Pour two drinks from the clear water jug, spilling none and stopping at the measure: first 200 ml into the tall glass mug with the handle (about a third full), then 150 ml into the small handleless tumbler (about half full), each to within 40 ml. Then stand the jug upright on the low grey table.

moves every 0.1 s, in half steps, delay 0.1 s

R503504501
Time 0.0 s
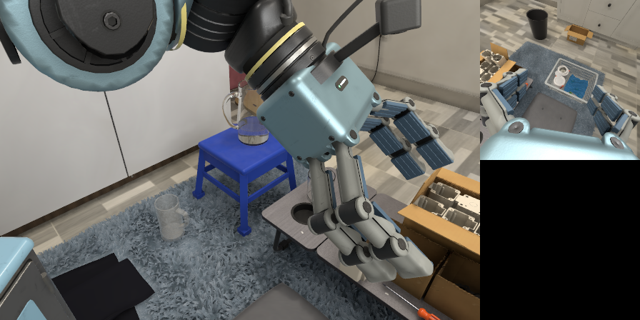C535 R536550300567565465448508415120

R506504510
R510506522500496500497
R519508546497492499500
R529510576497490499497
R534514605497486499500
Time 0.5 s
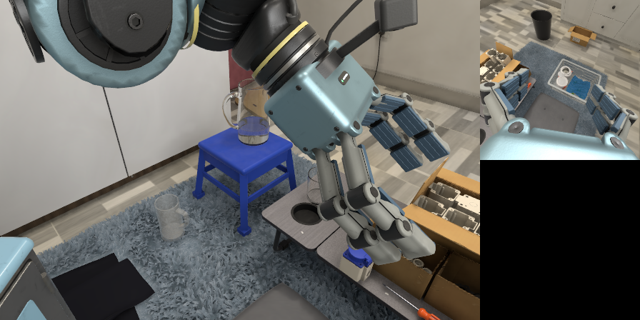C535 R539551307569565467451508413115

R536518620498484497497
R532520629498482497500
R526520632498482497497
R517520633499482498500
R512522636499482498497
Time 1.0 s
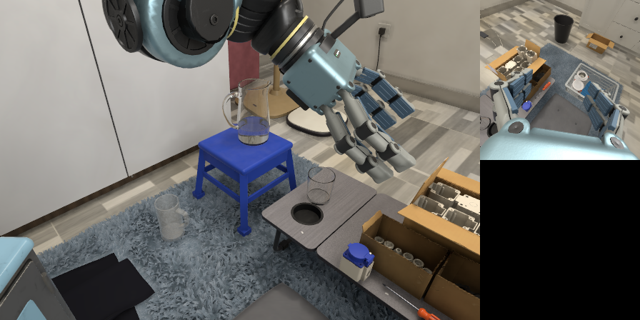C535 R547555340575562476465507407107

R505524635498482497500
R501526635498480497497
R492526633499480498500
R486526634499482498497
R481526633498482497500
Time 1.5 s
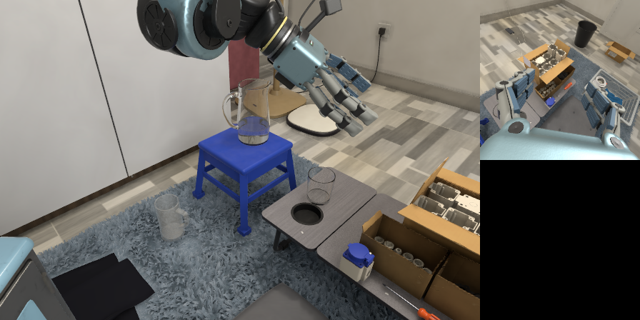C535 R546561377579560487481505402098

R475528631498482497500
R468530631499482498497
R462532627501482497494
R458532625501482497500
R452532623499484498497
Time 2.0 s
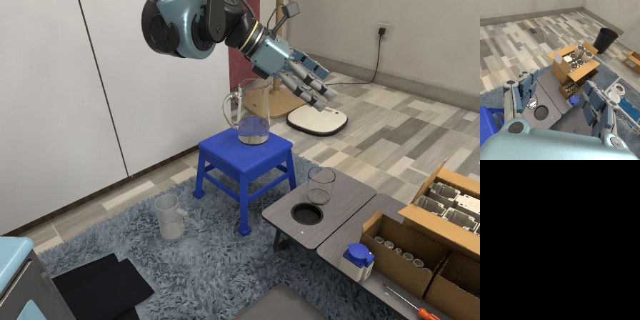C535 R538567408582557498495504400091

R447534622499484498500
R443536619500482496497
R438536613500482496500
R434536611499482498497
R429538607499484498500
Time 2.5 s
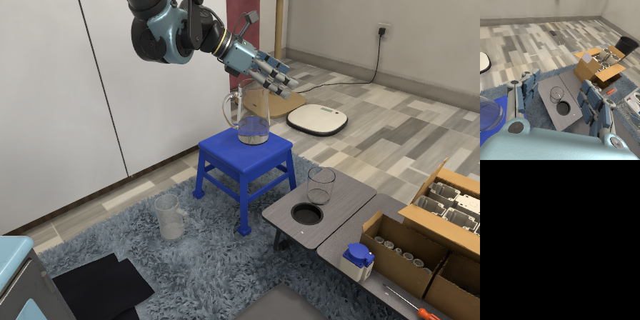C535 R521576444583554511511502401082

R426542604501484497497
R422542602501484497500
R418544599499484498497
R415548594499484498500
R415552589501484497497
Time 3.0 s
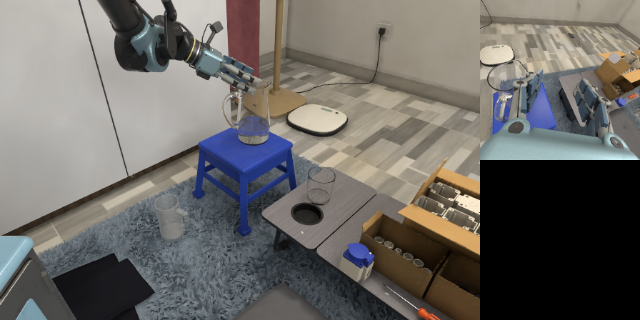C535 R499586472582552522525501403075

R417554581501484497500
R422556574499486498497
R438556560500488500500
R457554545500490500497
R476544527
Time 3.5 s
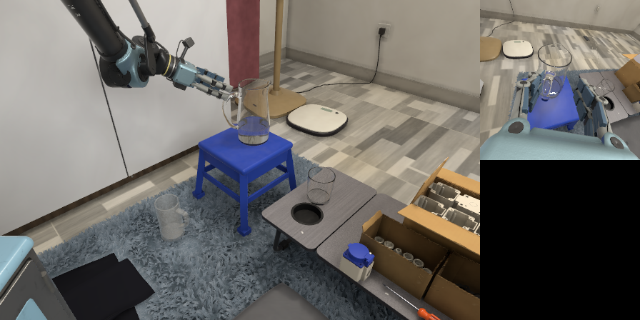C535 R479600491580550532537500407066

R493532513500496500500
R503520505
R504512502
hold
hold
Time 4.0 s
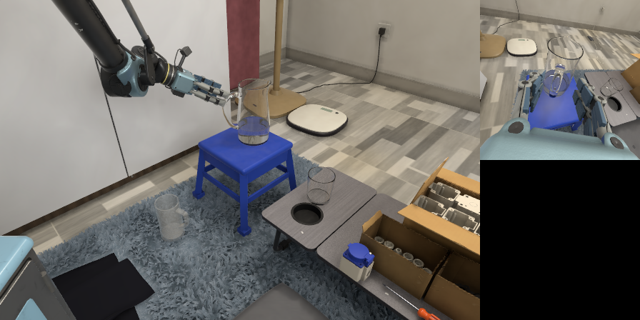C535 R477606494580550534539500408066

hold
hold
hold
R503506501
hold
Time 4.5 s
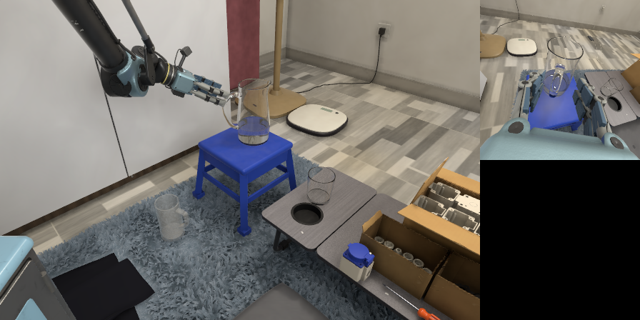C535 R477606494580550534539500408066

hold
R503506501500500500494
R511520507502496496500
R522534515503492494488
R530544520
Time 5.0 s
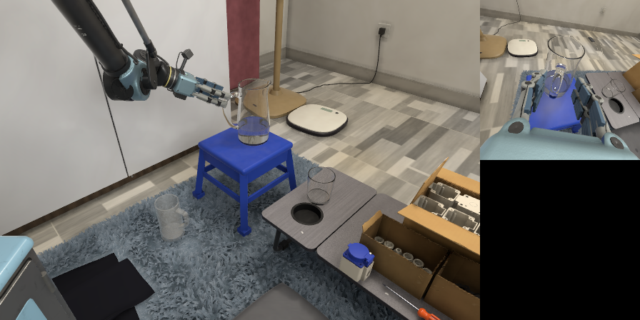C535 R479609495580548536541500409056

R532546521500498500495
R531538519500498500500
R529530516
R523522512
R517514509
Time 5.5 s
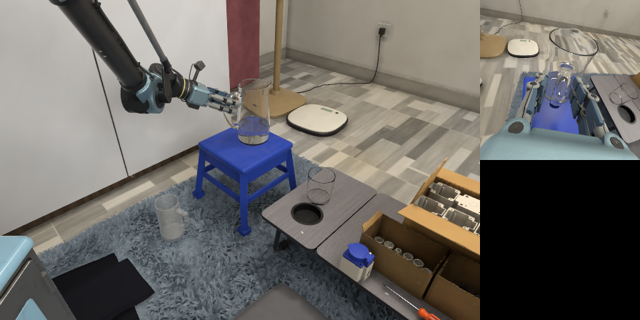C535 R486617499580547538543500410048

R507510505
R503506501500500500497
hold
R501504502501500502460
R501504502501500502460
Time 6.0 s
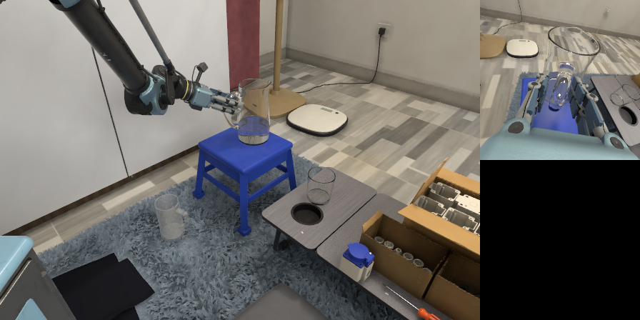C535 R488619500580547537542500409043

R502504503500498500464
R501504502
hold
hold
hold
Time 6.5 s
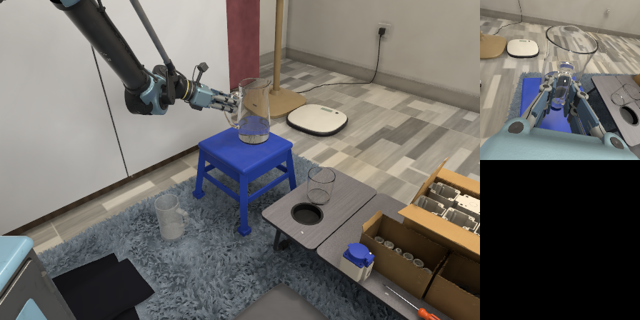C535 R489619500580547538542501409015

hold
hold
hold
R499502503
R502498503
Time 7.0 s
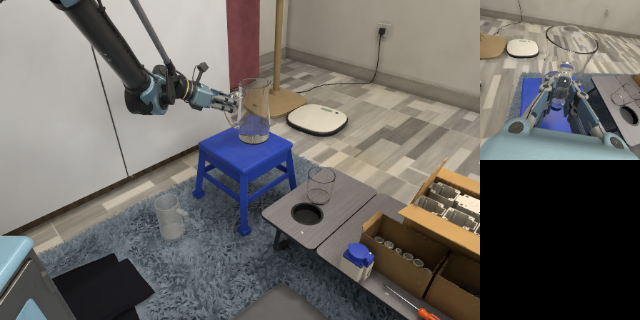C535 R489619500580547538542501409014

R503490505
R507480505
R510470506
R512462505
R512454505
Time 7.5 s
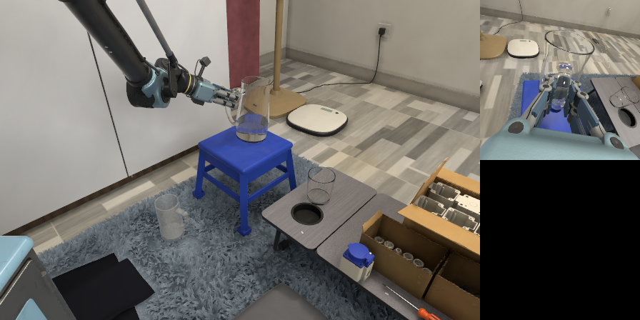C535 R490614502579549538543500410014

R511450503
R511450503
R505454502
R504464502
R503480501
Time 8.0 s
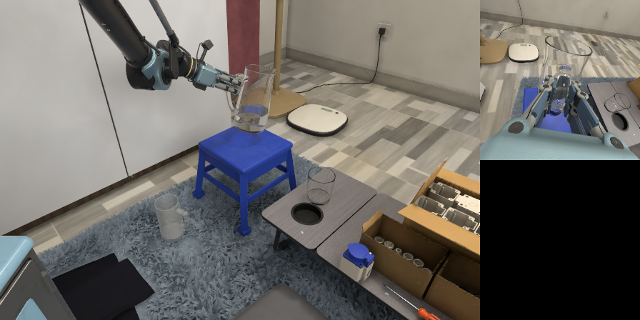C535 R493602502579549538543500410014

hold
hold
hold
R495490498
R487484493
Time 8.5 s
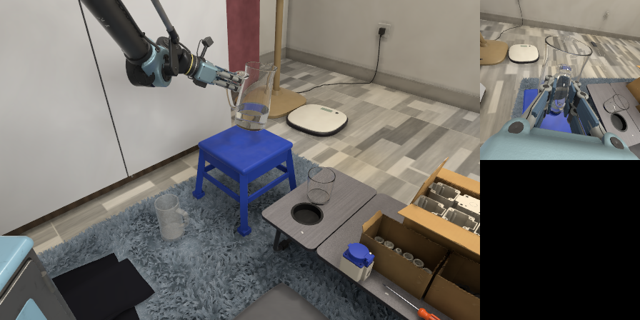C535 R493601503579549538543500410014

R472480483502502499500
R459478473499504503500
R440478463497504506500
R427482456496504509500
R418490452495504512500
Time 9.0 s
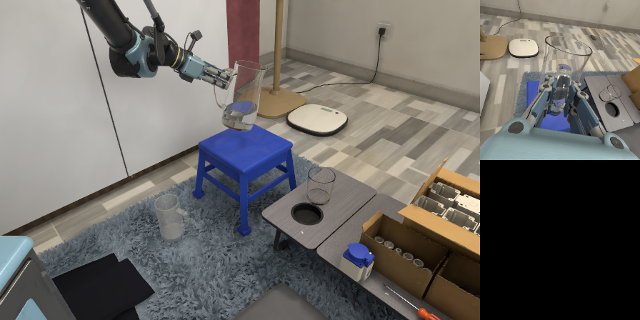C535 R481596496576555534541500409014

R419496449496504514500
R416504449498506513500
R418512448497506511500
R414520450495506512500
R416526449496506514500
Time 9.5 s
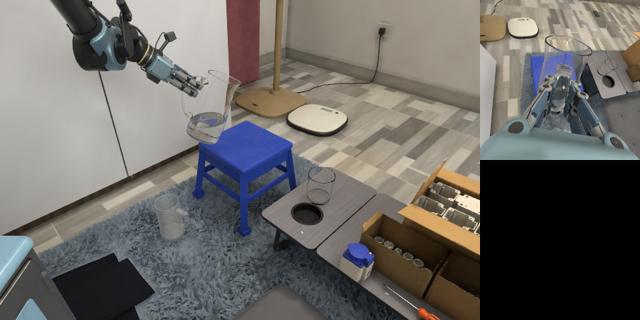C535 R459597482568569527536501407014

R417530450496506514500
R421536453497506511500
R422542455497504511500
R423546454498504513500
R423550454496506514500
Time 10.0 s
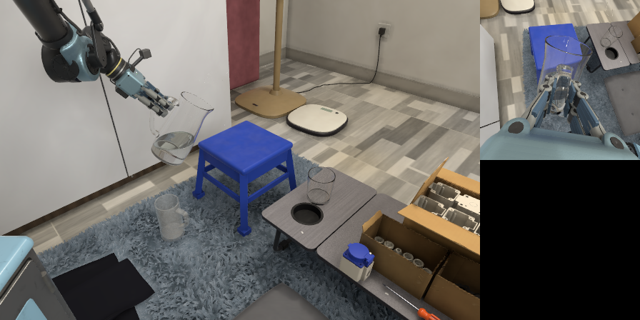C535 R437608469558579521531502405014

R427554456496506514500
R428558458496504514500
R431558459498504513500
R431562459496506514500
R433566459496506514500
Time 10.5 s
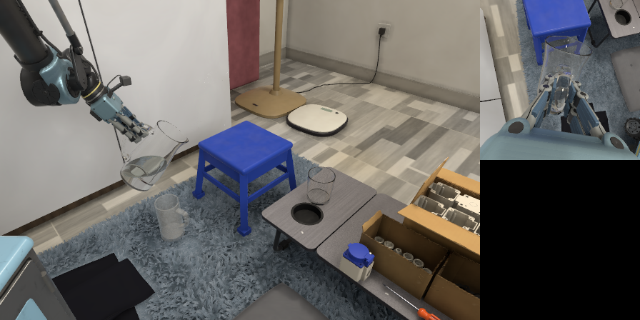C535 R418624457548586516526503404014

R437568462495504516500
R441568464496504518500
R451566466495504519500
R458562471496504521500
R471552477496502521500
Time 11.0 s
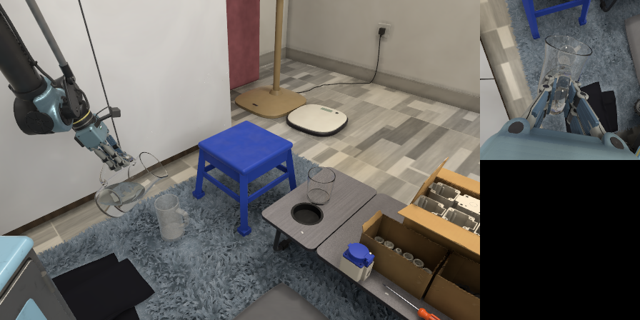C535 R403643447534594510522503402014

R483538487497502520500
R493526492497502515500
R501514497496500514500
R503504498497500511500
R503500501499500507500
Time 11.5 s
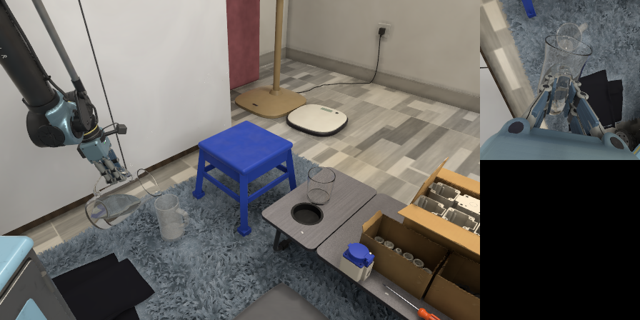C535 R400652444521598507520503402014

R500498500500500504500
R500496500498500505500
hold
R500494500498500505500
hold
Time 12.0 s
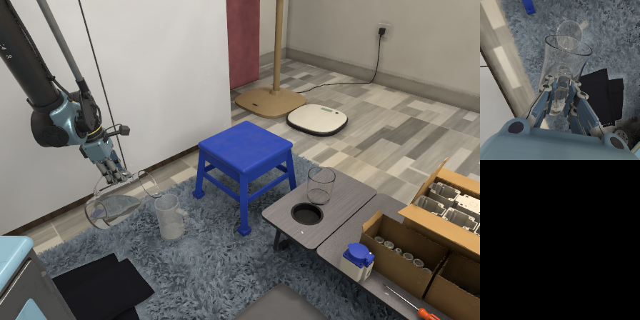C535 R401652444517598507520503402014

hold
R501494502500500504500
hold
R502496499
R502498499
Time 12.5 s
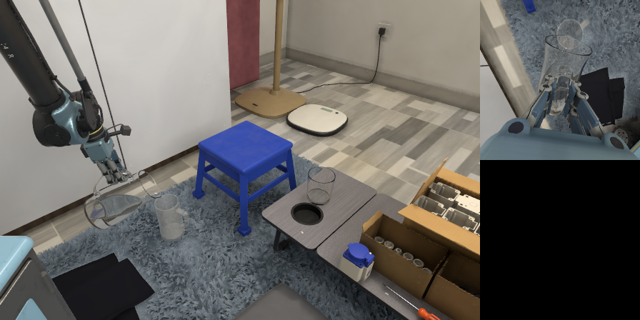C535 R401652444515599507520503402014

R505502502498500505500
R508504502498500508500
R510504501
R510504501498500505500
R507502501499500507500
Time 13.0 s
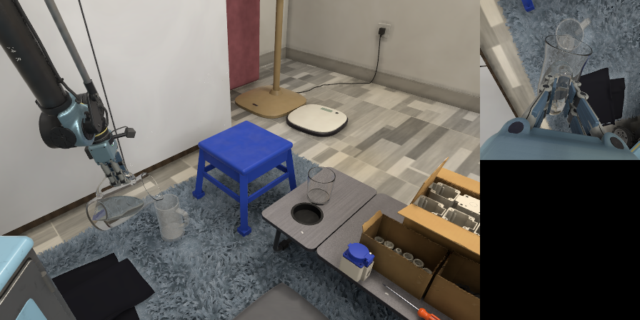C535 R403654445513599506520503402014

R505498502499500507500
R503492501498500505500
R503492501498500505500
hold
hold
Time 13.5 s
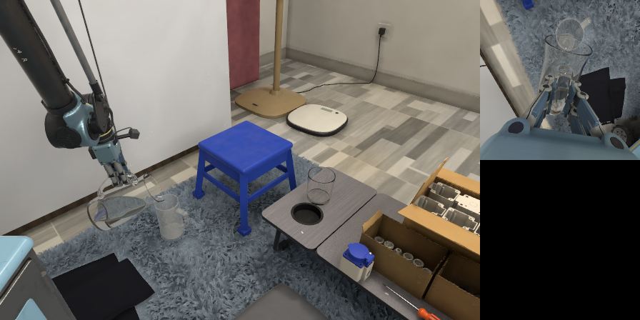C535 R404655445510599505520503402014

hold
hold
hold
R497494499
hold
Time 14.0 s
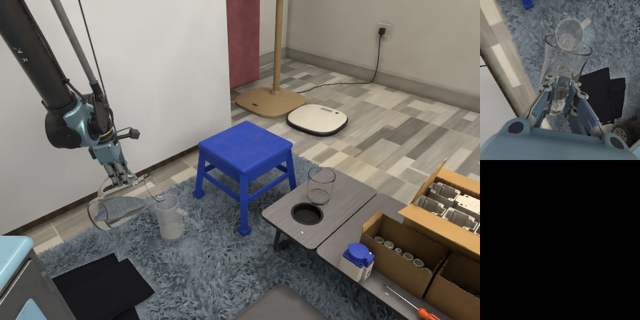C535 R404655445510599505520503402014

hold
R501494502498500505500
hold
R500494500
R499494498501500502500
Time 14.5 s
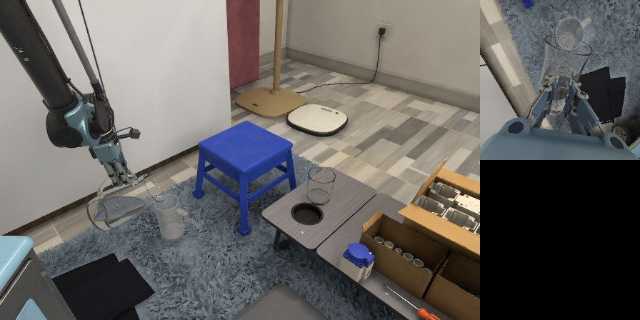C535 R404655445509599505520503402014

hold
hold
hold
hold
hold
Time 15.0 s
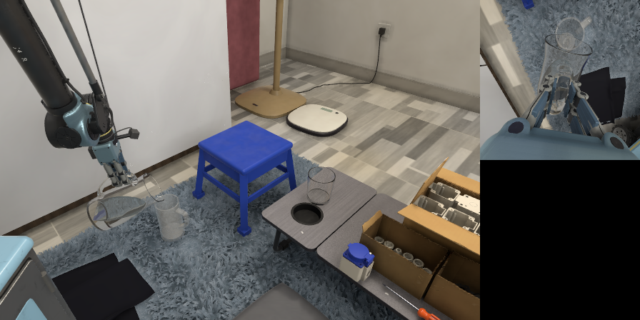C535 R404655445510599505520503402014

hold
hold
hold
hold
hold
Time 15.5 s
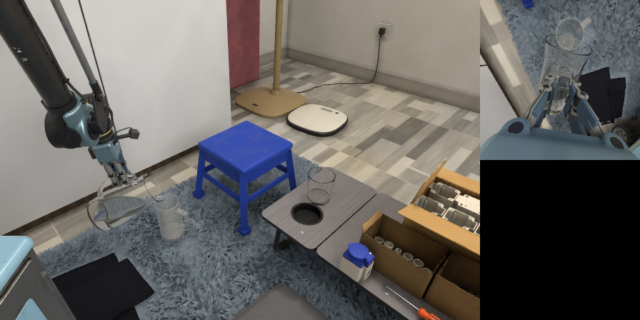C535 R404655445510599505520503402014

hold
hold
hold
hold
hold
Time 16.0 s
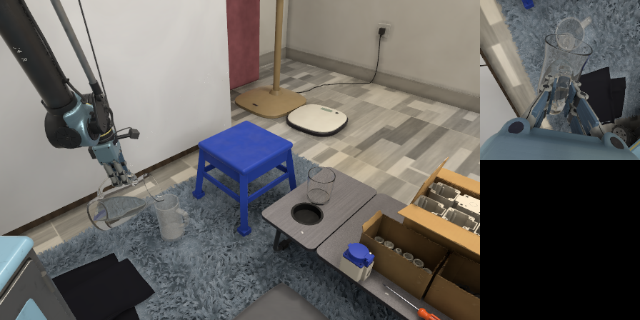C535 R404655445510599505520503402014

R505490502497500511500
R513486502496500518500
R515484503496500521500
R515486503497500520500
R515486503497502520500
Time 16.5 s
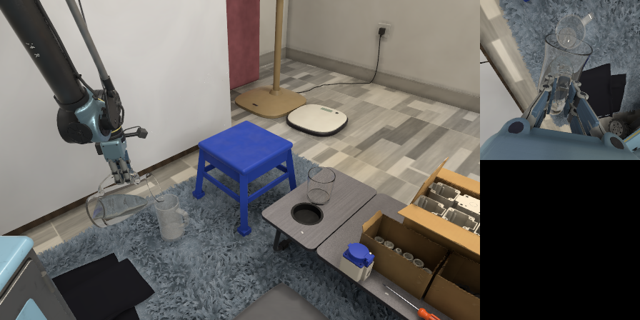C535 R406653445499600503519503402014

R518484504496502521500
R518482504496500521500
R518482504496500521500
R515482503496500521500
R516484505497500520500
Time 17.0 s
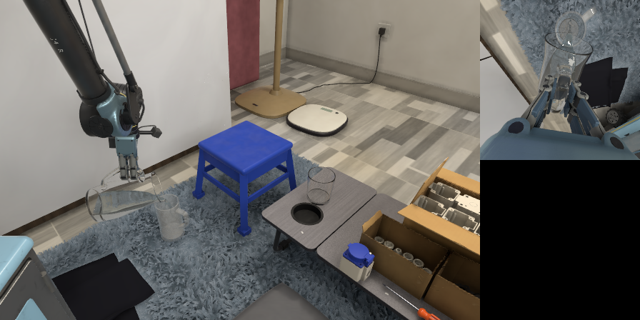C535 R411650446483598499518502402014

R511488503499500514500
hold
hold
hold
hold
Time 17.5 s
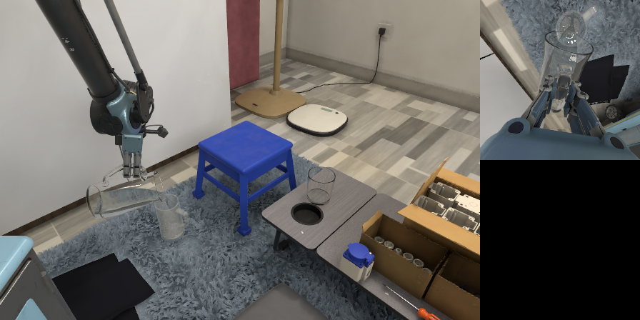C535 R412649446477597499518503402014

hold
hold
hold
hold
hold
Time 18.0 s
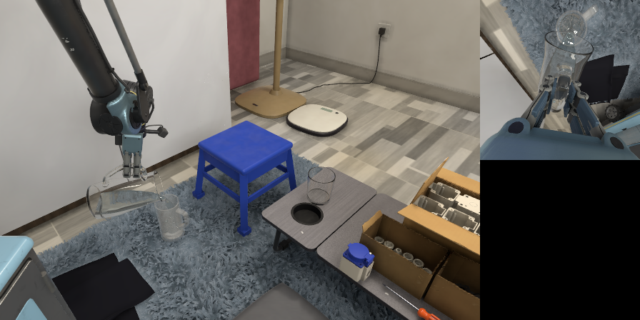C535 R412648446477597499518503402014

hold
hold
R502496499498500505500
hold
hold
